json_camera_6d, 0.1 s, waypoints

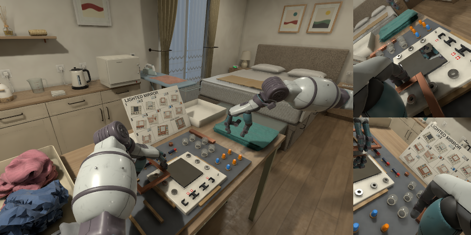R 283 68 847, -2 90 44, -89 -21 40, 24, tips 21 27 153, 22 89 155, 9 54 93. L -111 234 718, -2 90 44, -73 29 -62, 119, tips 22 22 147, 30 -137 150, 6 -137 151. Base. Camera 599, 2 -90 -44
{"right": {"position": [0.283, 0.068, 0.847], "rotation": [-0.448, 0.387, -0.806, -0.894, -0.211, 0.396], "gripper": 0.024, "thumb": [0.021, 0.027, 0.153], "index": [0.022, 0.089, 0.155], "middle": [0.009, 0.054, 0.093]}, "left": {"position": [-0.111, 0.234, 0.718], "rotation": [0.687, 0.333, -0.645, -0.726, 0.291, -0.623], "gripper": 0.119, "thumb": [0.022, 0.022, 0.147], "index": [0.030, -0.137, 0.150], "middle": [0.006, -0.137, 0.151]}, "base": [0.000, 0.000, 0.000]}

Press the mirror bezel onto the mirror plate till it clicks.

{"right": {"position": [0.283, 0.068, 0.847], "rotation": [-0.453, 0.387, -0.803, -0.891, -0.211, 0.401], "gripper": 0.025, "thumb": [0.022, 0.026, 0.153], "index": [0.022, 0.089, 0.155], "middle": [0.009, 0.055, 0.093]}, "left": {"position": [-0.035, 0.229, 0.732], "rotation": [0.690, 0.330, -0.644, -0.724, 0.301, -0.621], "gripper": 0.119, "thumb": [0.020, 0.009, 0.150], "index": [0.030, -0.123, 0.154], "middle": [0.006, -0.127, 0.153]}, "base": [0.000, 0.000, 0.000]}
